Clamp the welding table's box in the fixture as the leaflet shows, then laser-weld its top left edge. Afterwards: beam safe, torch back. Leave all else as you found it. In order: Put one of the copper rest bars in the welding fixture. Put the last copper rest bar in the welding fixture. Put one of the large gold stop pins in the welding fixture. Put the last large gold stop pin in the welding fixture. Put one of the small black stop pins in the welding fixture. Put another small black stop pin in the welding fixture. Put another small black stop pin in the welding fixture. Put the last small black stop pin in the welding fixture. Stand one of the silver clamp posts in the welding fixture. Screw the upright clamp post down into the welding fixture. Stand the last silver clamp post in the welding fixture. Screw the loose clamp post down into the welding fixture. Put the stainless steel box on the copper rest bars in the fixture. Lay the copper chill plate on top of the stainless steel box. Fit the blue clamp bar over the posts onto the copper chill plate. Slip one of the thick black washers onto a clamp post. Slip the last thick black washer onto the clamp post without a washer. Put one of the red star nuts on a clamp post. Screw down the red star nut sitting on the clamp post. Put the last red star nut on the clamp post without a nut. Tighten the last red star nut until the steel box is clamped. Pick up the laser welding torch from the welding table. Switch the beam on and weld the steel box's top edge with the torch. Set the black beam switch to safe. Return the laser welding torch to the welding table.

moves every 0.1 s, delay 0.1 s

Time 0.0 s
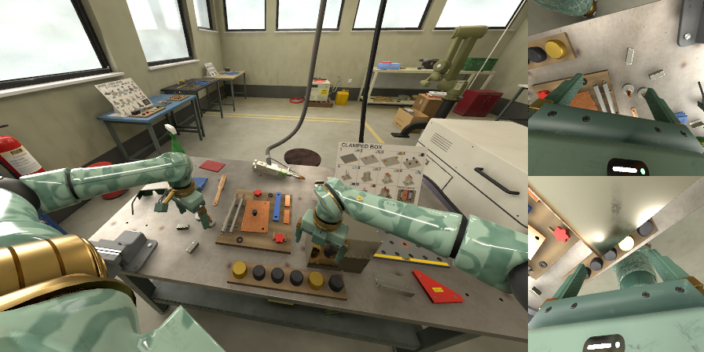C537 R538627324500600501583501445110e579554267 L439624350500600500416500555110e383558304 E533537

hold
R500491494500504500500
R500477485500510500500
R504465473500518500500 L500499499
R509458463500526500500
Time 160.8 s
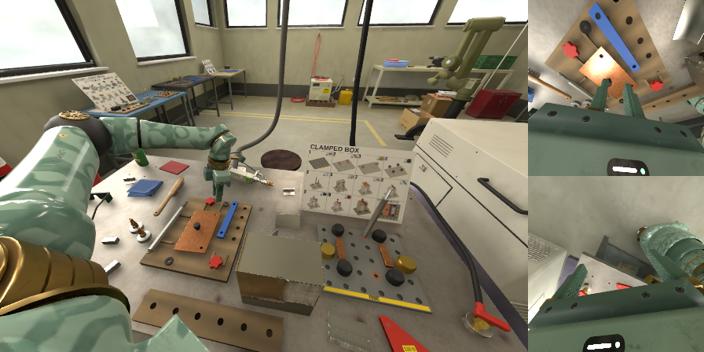C536 R624594203499600500415500448110e596516140 L450615365482598488553500415027e407540328 E533537

L442525497498477503500
L443525496497475503500
L443524495497473503500
L444523494497471503500
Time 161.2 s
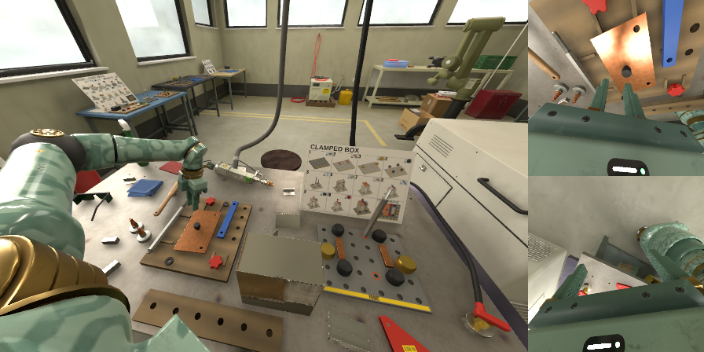C537 R624594203499600500415500448110e596516140 L426626363484596477581499441027e397546321 E533537

L447521492496471503500
L455517491496473502500
L464513492497477502500
L480507496498486501500
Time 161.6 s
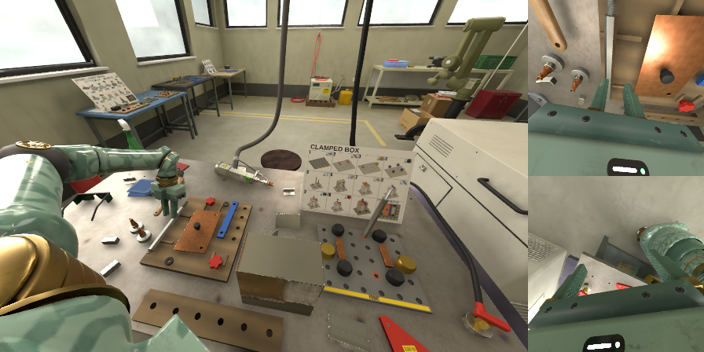C537 R625594203500600500415500448110e596516140 L407634360492594467597500476027e392548317 E533537

hold
L500500500500499500500
hold
hold
hold
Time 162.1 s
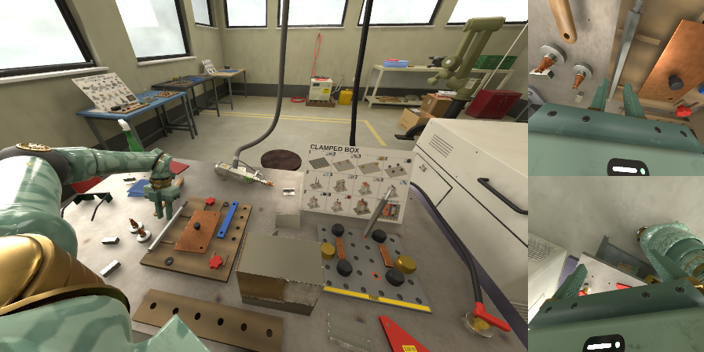C536 R625594203500600500415500448110e596516140 L405635360494594466598500481027e392549317 E533537

L500509498492500502500
L500517496485500504500
L501520496483500504500
L501518497486500503500
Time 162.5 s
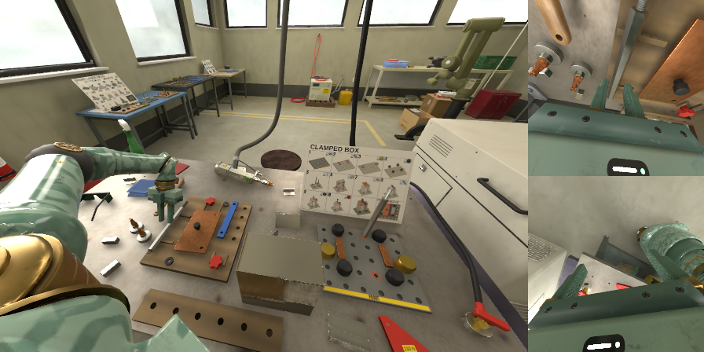C537 R624594203500600500415500448110e596516140 L405640358490587451598500482027e403553325 E533537

L501518497492500501500
L500518499
L499512500
L500505500
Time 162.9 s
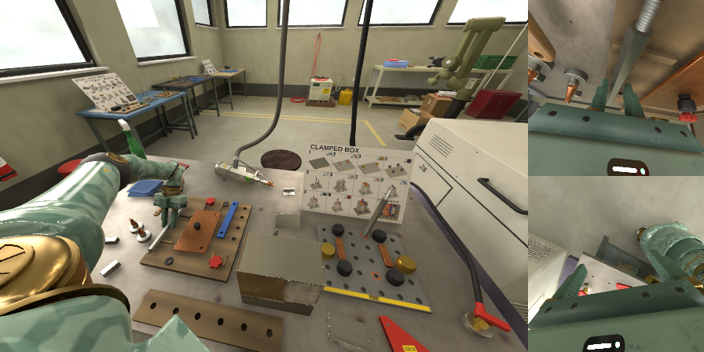C537 R624594203500600500415500448110e596516140 L405647358490583444598500482027e412561329 E533537

hold
hold
hold
L499499500500501500482
hold
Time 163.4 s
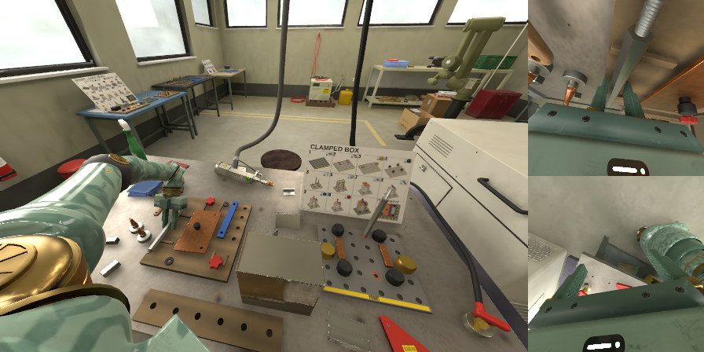C537 R625594203500600500415500448110e596516140 L405648358490583445598500482027e412561329 E533537

L500500500
hold
hold
hold
L500482500
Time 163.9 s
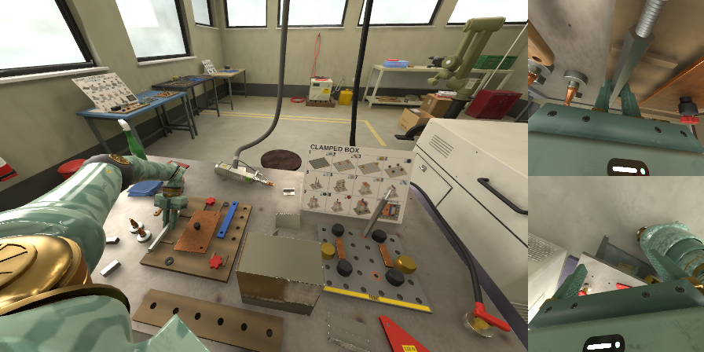C536 R625594203500600500415500448110e596516140 L405648358489583445598500481019e412561329 E533537

L500462500
L500444500500499500500e472470487
L500434499
L500431500
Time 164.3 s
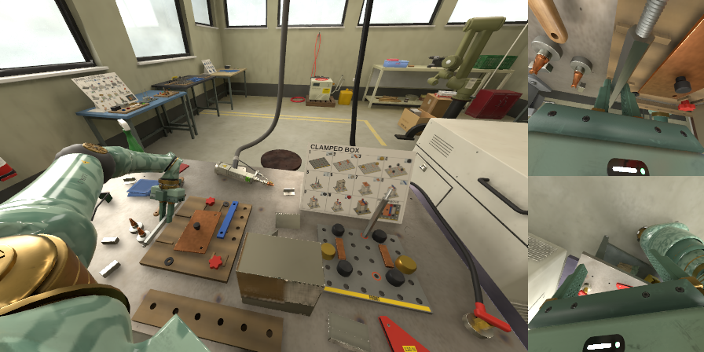C537 R625594203500600500415500448110e596516140 L405631358489583445598500481019e401549324 E533537

L501434500
L501445499
L500459499
L500477499
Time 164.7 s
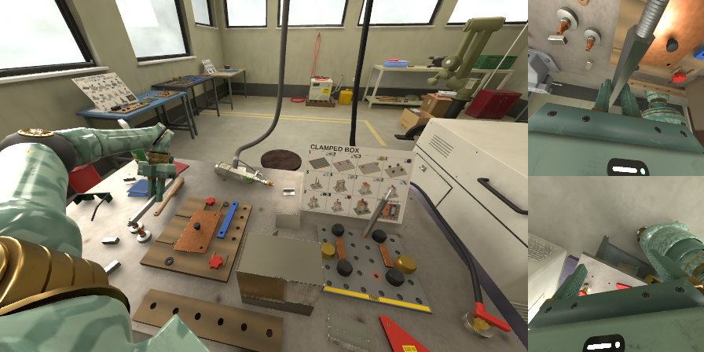C537 R625594203500600500415500448110e596516140 L405606358490583445598500481019e395542320 E533537

L500491500
hold
hold
hold
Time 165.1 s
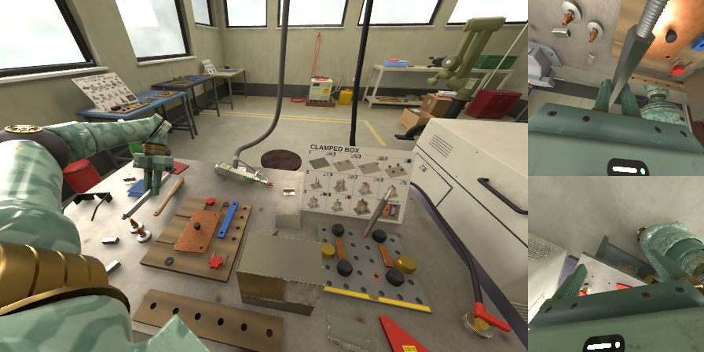C537 R625594203500600500415500448110e596516140 L405603358489583445598500481019e395541320 E533537

B501495501
B503485504
B506474507
L504496498500500501500 B508464509
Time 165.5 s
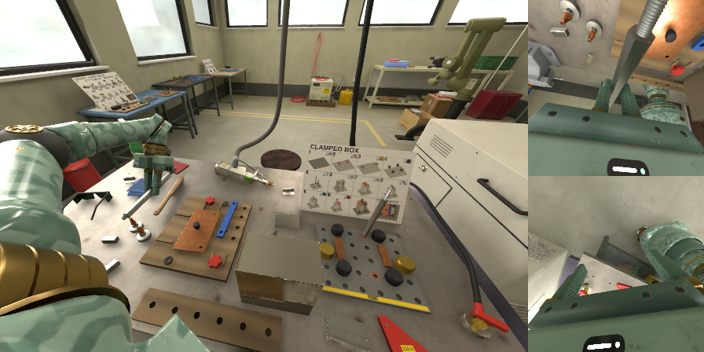C537 R625593202500600500415500448110e599516139 L405603358490583445598499481019e398541318 E533537

L503497499 B510455512
B511447514
B513441515
B514437516
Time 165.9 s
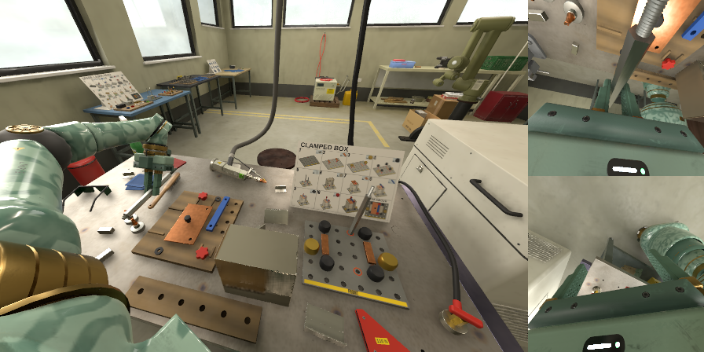C537 R625594203500600500415500448110e600516139 L405603358489583445598500481019e398541318 E533537

B515435517
B515434517
B514437517
B513440516
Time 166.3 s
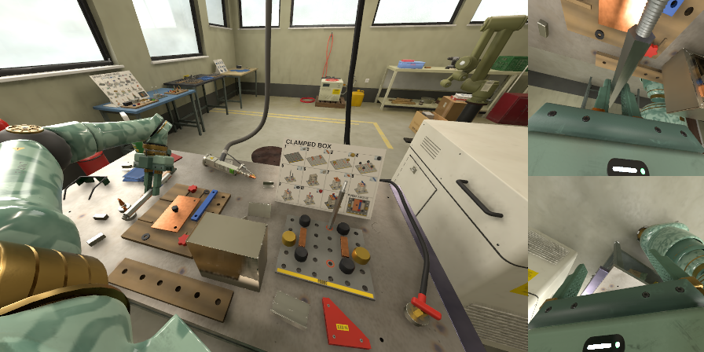C537 R624594203500600500415500448110e600516139 L405603358489583445598500481019e398541318 E533537

B512446514
B510454512
B508462510
B506472507
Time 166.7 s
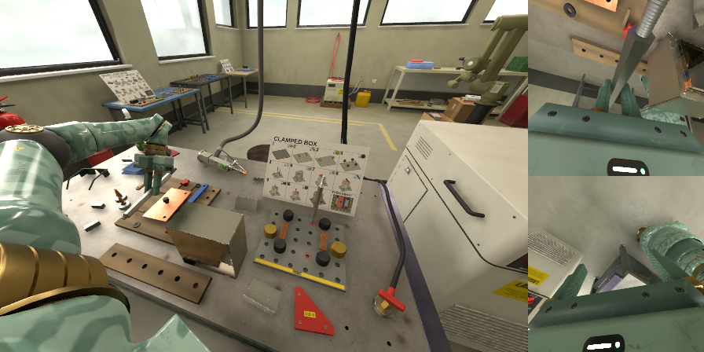C537 R624594203499600500415499448110e598516139 L405603358489583445598500481019e396541319 E533537

B504483504
hold
hold
hold
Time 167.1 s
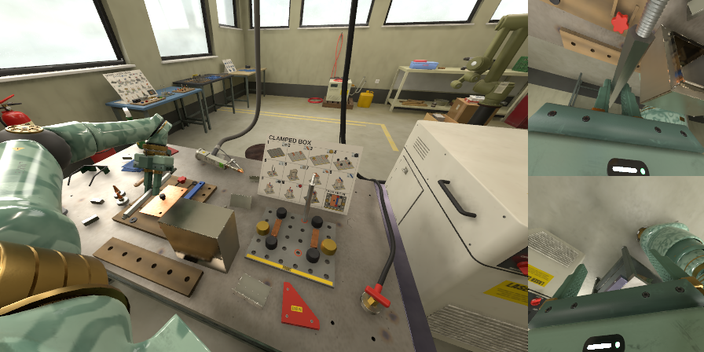C537 R624594203499600500415499448110e596516140 L405603358489583445598500481019e395541320 E533537

hold
hold
hold
hold
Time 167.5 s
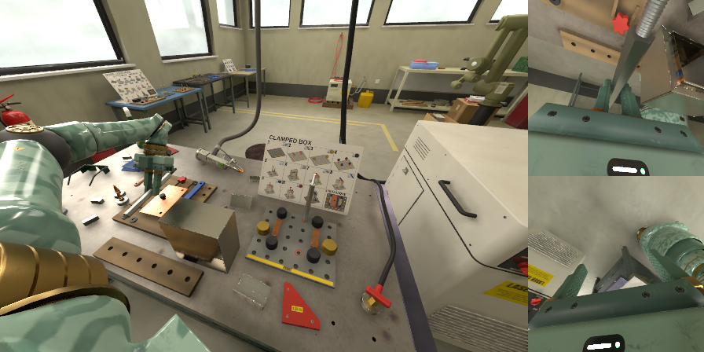C537 R624594203499600500415500448110e596516140 L405603358489583445598500481019e395541320 E533537

L500487500
L502475502501501500500
L510472516506507499500
L520476532511514497500
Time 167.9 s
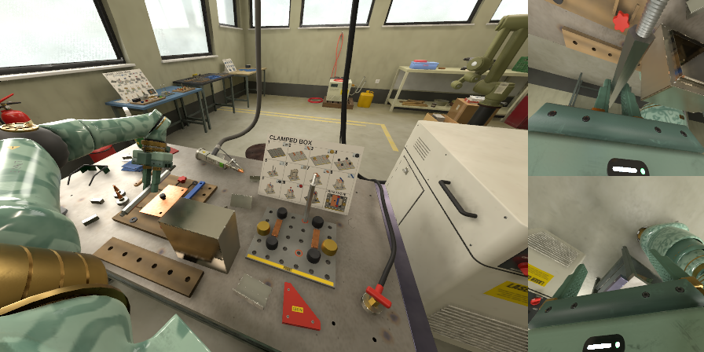C537 R625594203500600500415500448110e596516140 L406597359489584446598500480019e396539320 E533537

L532485540516520494500
L541494539518524492500
L549501532519525490500
L557505526518524488500
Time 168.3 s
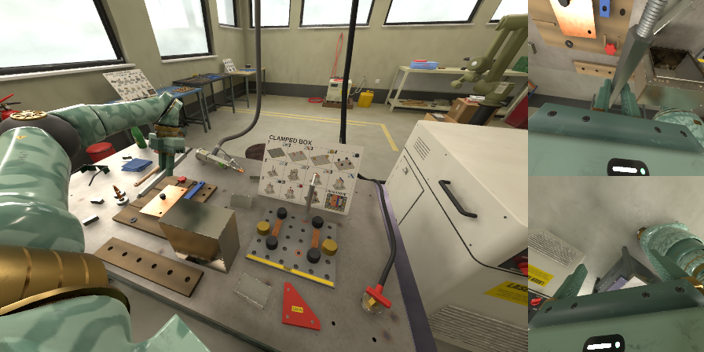C537 R625594203500600500415500448110e596516140 L420592375484594471587500451019e402537324 E533537

L562508517516523487500
L563511510514522487500
L562512503513522485500
L558512497512522484500
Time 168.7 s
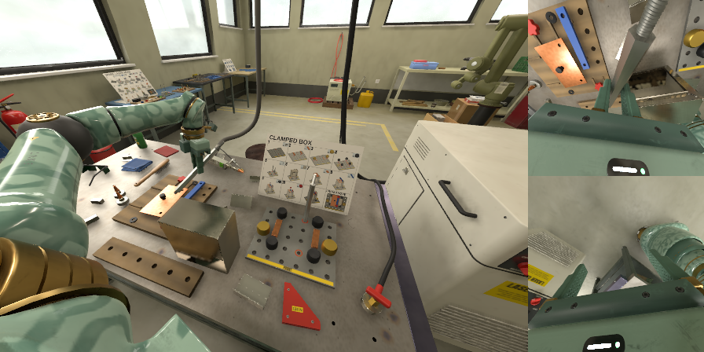C537 R624594203500600500415500448110e596516140 L445597382496600497566500425019e404539326 E533537

L558512492511524482500
L559512487510525480500
L560512482508524479500e498508499
L560512477506524479500e503508502
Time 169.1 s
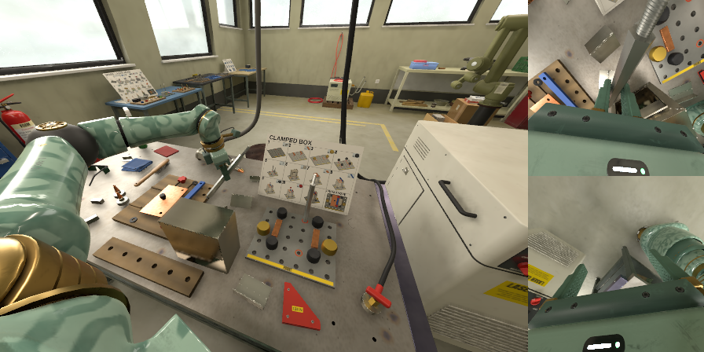C537 R625594203500600500415500448110e596516140 L470603378523597509537500407019e403544326 E533537

L560512472504524479500e506510504
L559512468503523480500
L557511466501521481500
L555510464500521481500
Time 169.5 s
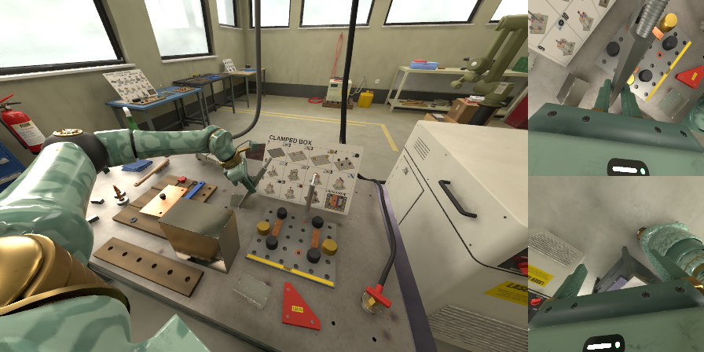C537 R624594203500600500415500448110e596516140 L495609367552586502503500400019e408549329 E533537

L553510462499520482500
L552510460497519483500
L551510459496518484500
L548510460496517485500
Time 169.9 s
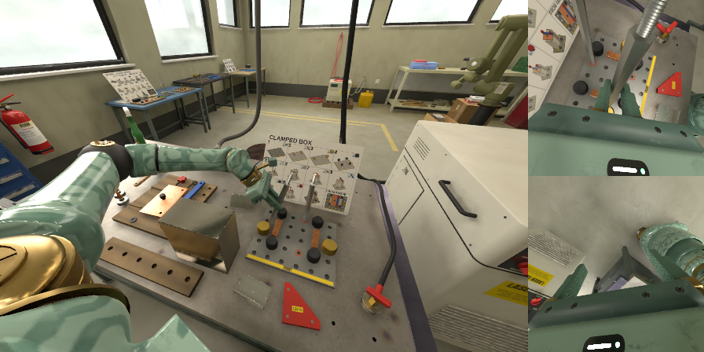C537 R624594203500600500415500448110e596516140 L518614351569570482475499403019e418558332 E533537

L540510464496515488500
L529509473496511490500
L516505484497506494500
L505502494
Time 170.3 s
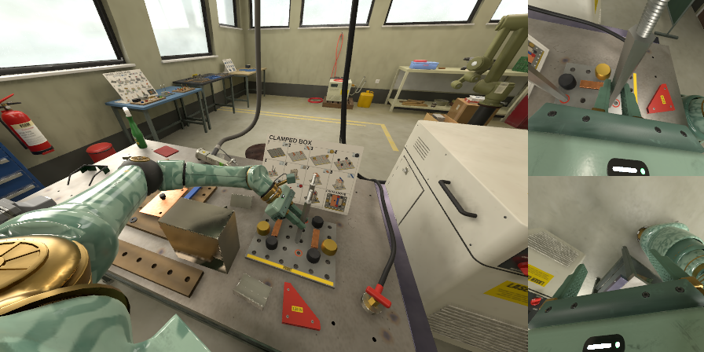C537 R624594203500600500415500448110e596516140 L533619338574557464456500410019e428568333 E533537

hold
hold
hold
L499499499
L498500497
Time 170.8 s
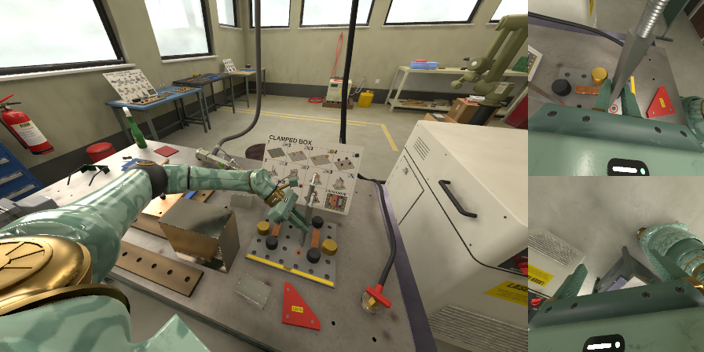C537 R624594203500600500415500448110e596516140 L534619337574557464456500410019e428568333 E533537

L497501495
L497501495
L496501495e497498500
L496502495e497498500
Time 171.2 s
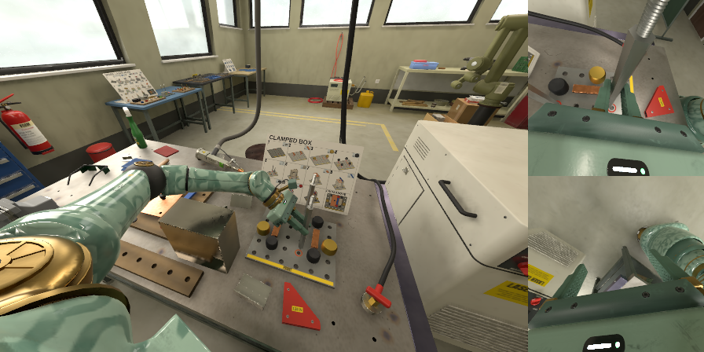C537 R624594203500600500415500448110e596516140 L533620335574557464456500410019e426568333 E533537

L496502495e497499499
L497501495
L497501496
L498502497
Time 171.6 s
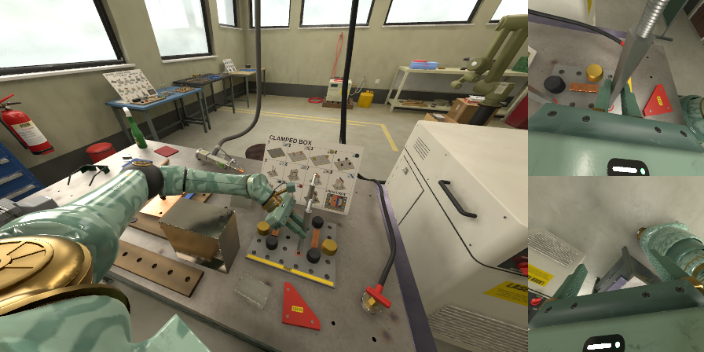C537 R625594203500600500415500448110e596516140 L531622334574557464456500410019e425568333 E533537

L499502499
L500503499
L500503500
L499503500
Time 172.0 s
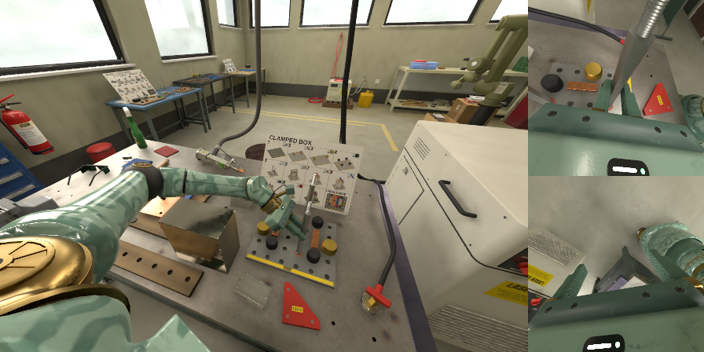C537 R625594203500600500415500448110e596516140 L531623333574557464456500410019e426569332 E533537

L499502500
L500503499
L500503500
L500499500
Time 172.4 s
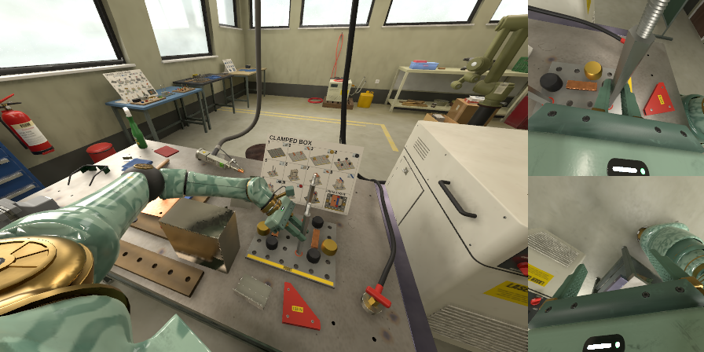C536 R625594203500600500415500448110e596516140 L531624334574556463456500410019e426570332 E533537

hold
hold
hold
hold
hold
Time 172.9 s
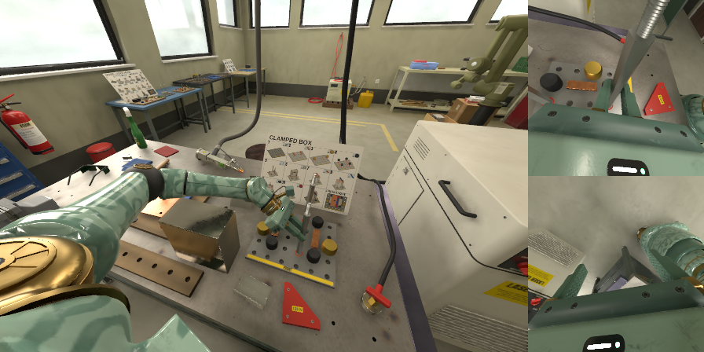C537 R625594203500600500415500448110e596516140 L531624333574556464456500410019e426570332 E533537

L500499499
L499499498
L499499496
hold
L499499496500501500500
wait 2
L500499498500501500521
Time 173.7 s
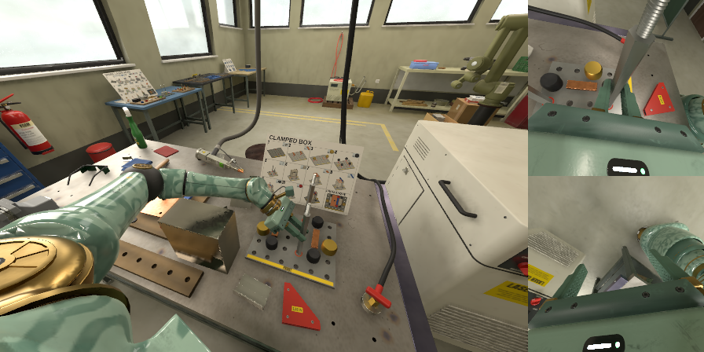C537 R624594203499600500415499448110e596516140 L531624333574556464456500410019e425569332 E533537

L501496499
L501485500503500504500
L501474500505500509500
L500468500509501519500
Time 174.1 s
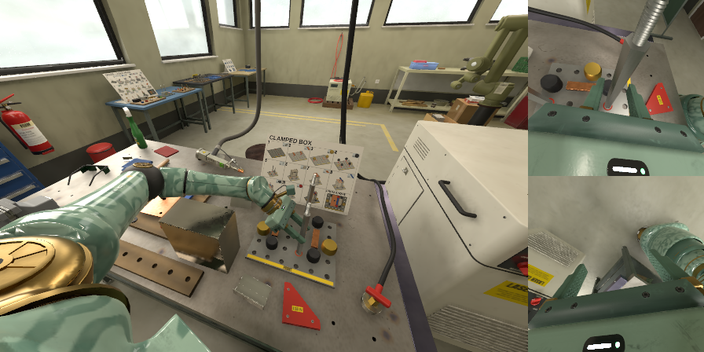C537 R625594203500600500415500448110e596516140 L532620333572560465456500410040e426564334 E533537

L499467499513501528500
L500469500515498532500
L500474501515494532500
L498485503512482531500
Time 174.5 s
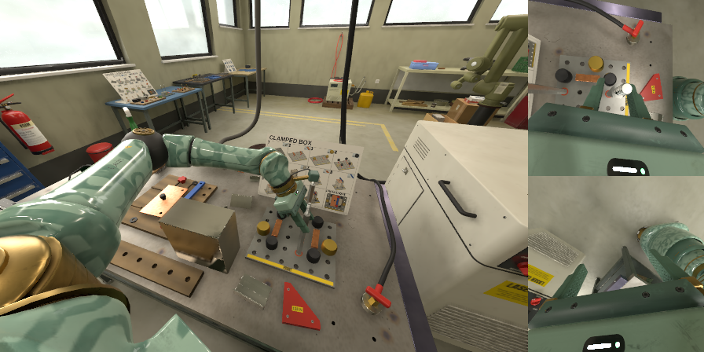C536 R625594203500600500415500448110e596516140 L532607333544587479457499410040e440542339 E533537

L496495504509471529500
L495499503506468527500
L496500501503471523500
L497500499501482514500
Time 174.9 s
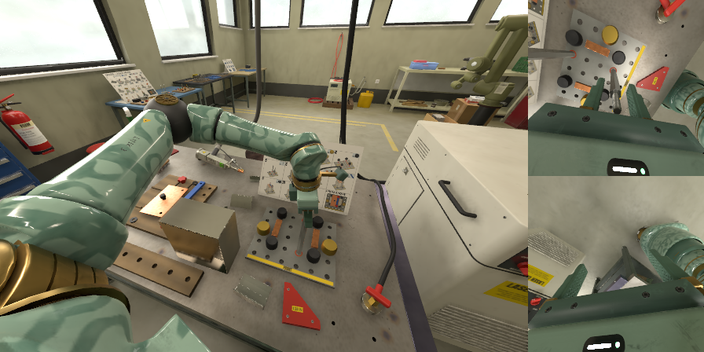C536 R624594203500600500415500448110e596516140 L530605334509600499495499400040e457531337 E533537

L498500499500493506500
hold
hold
hold
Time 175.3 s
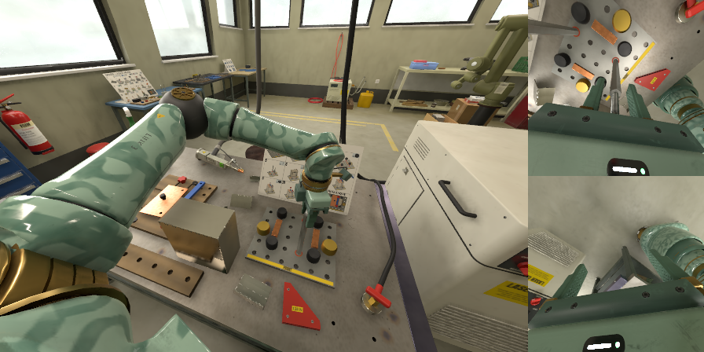C537 R625594203500600500415500448110e596516140 L530605334500600500507500400040e460530337 E533537

L499501500500493500500
L497503500501482500490
L497502500501467500500
L499500500500454500500
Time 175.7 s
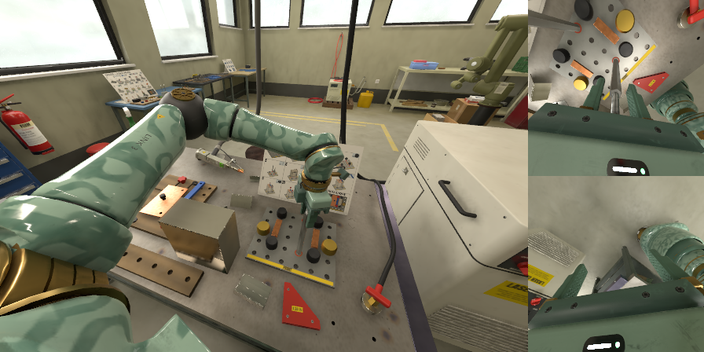C536 R625594203500600500415500448110e596516140 L529605334500600500524500403030e460531337 E533537

L500500500500447500500e499504501
L500500500500446500500
L500499500500446500500
L500499500500446500500
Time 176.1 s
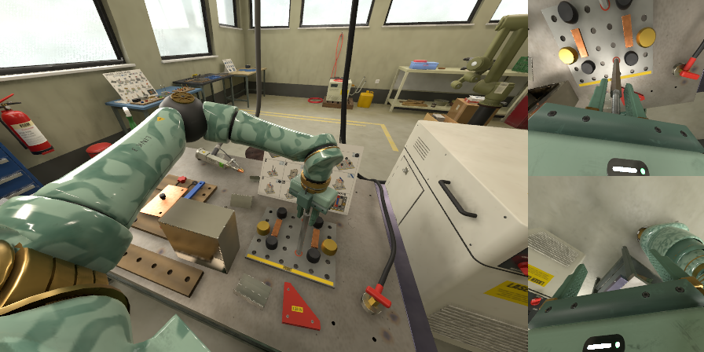C537 R624594203500600500415500448110e596516140 L529605334500600500585500447030e459533337 E533537

L499500499500446500500
L500500499501446500500
L500500500500445500500
L500500500500449500500
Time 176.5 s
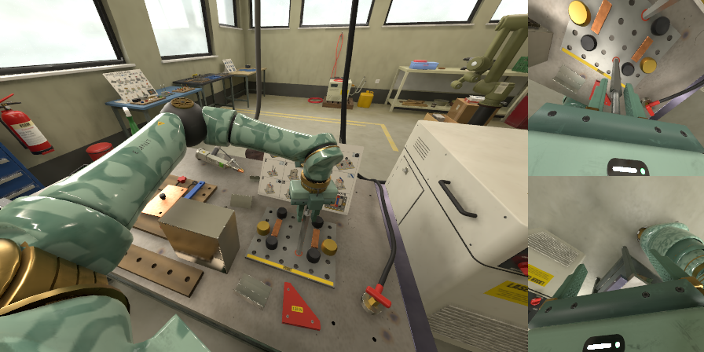C537 R624594203500600500415500448110e596516140 L529605334500600500597500523030e458536338 E533537

L499500500500467500500e499501500
L499500499500486500500
L500499499
L500500500500499500500
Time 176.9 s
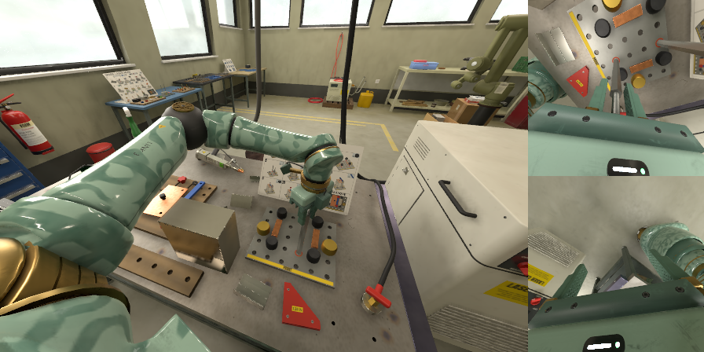C536 R625594203500600500415500448110e596516140 L529606334500600500580500560030e458537338 E533537

hold
hold
L499499499500499500479
L500499499500502500500
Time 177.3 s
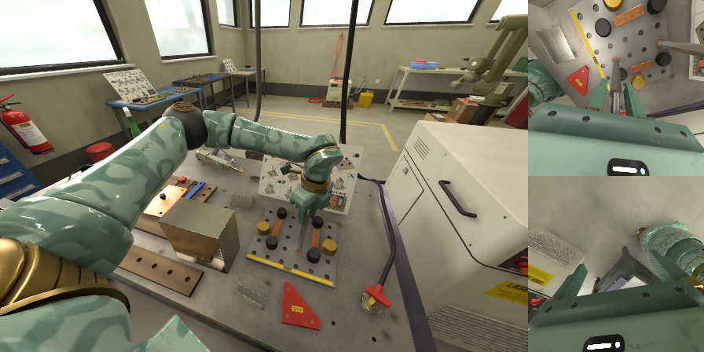C536 R624594203500600500415500448110e596516140 L529606334500600500580500560030e458537338 E533537

L500499500500521500500
L500499500500542500500
L500500500500552500500
L500500500500554500500
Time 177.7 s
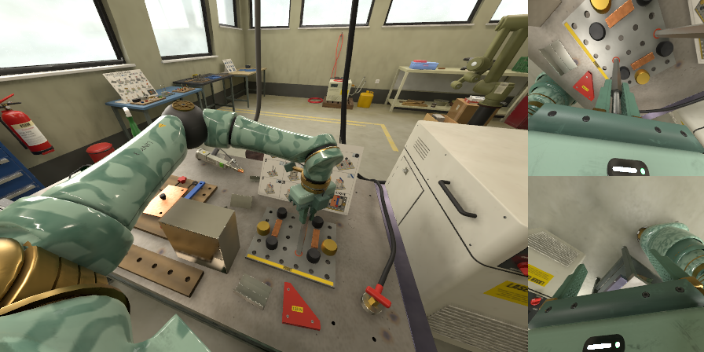C536 R625594203500600500415500448110e596516140 L529606334500600500597500525017e459535338 E533537

L500499500500555500500
L500499500500555500500
L500499500500556500500
L500499500500555500500
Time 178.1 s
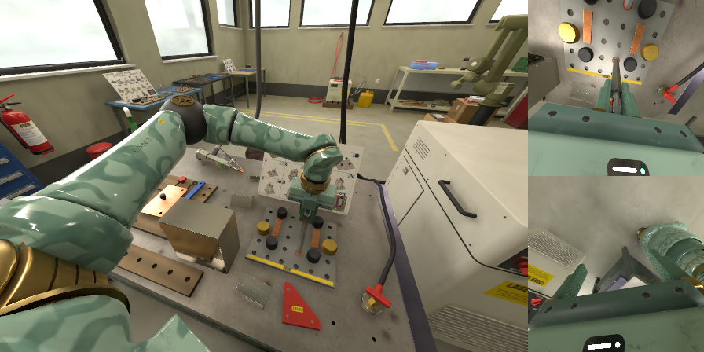C536 R625594203500600500415500448110e596516140 L529606334500600500585500448017e459533337 E533537

L500499500500555500500
L500499500500554500500
L500499500500554500500
L500499500500555500500
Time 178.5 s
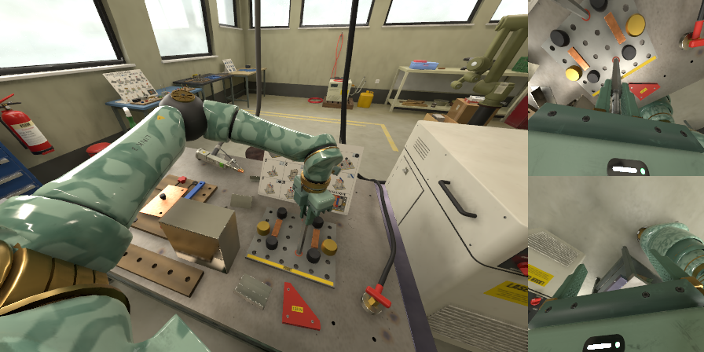C537 R625594203500600500415500448110e596516140 L529606334500600500522500402017e460530337 E533537

L500499500500555500500
L500499500500555500500
L500499500500554500500
L500499500500554500500
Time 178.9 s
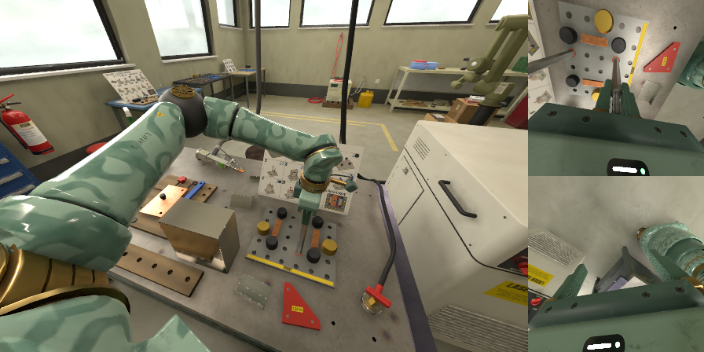C537 R625594203500600500415500448110e596516140 L529606334500600500445500417017e460529336 E533537

L500499500500555500500
L500499500500555500500
L500499500500555500500
L500499499500555500500
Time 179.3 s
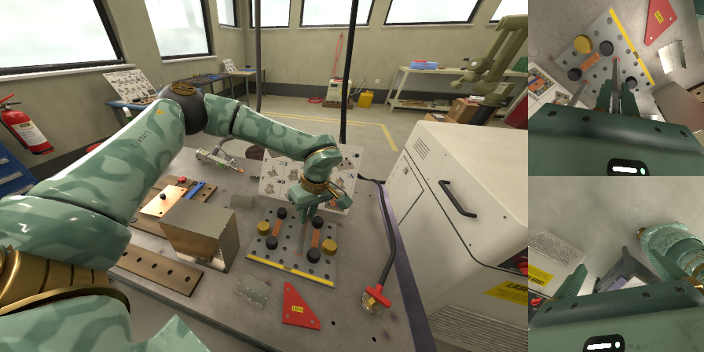C536 R625594203500600500415500448110e596516140 L529606334500600500402500482017e461527336 E533537

L500499499500554500500
L500499500500555500500
L499499500500555500500
L499499500500552500500
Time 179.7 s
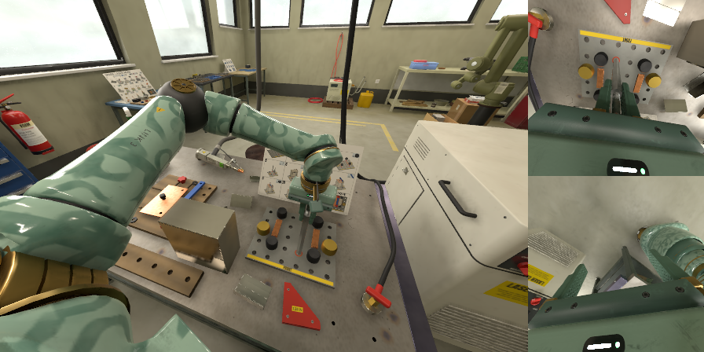C537 R625594203500600500415500448110e596516140 L529606334500600500418500558017e461526335 E533537

L499499500500534500500
L500499500500513500517
L500499500500495500500
L499499499500483500500
